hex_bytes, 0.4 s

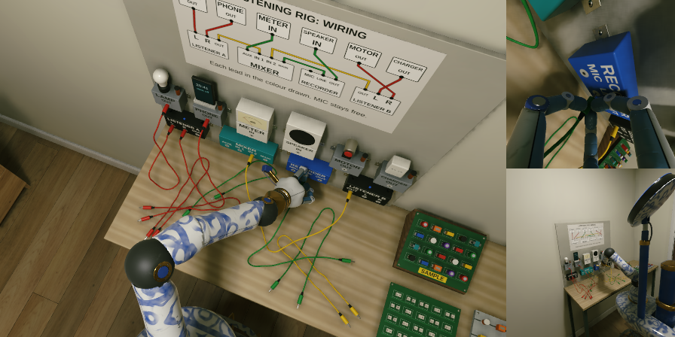R 167 1170 436, 52 65 56, 82 -57 -10, 8, tips 0 -14 132, 9 5 132, -11 6 132. Base. Camera 1282, 1 93 38, 100 -1 0

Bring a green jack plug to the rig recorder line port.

7F27EF80A7DF84580AFFF80081C7ED7D17DD7D88277F07D8800800800
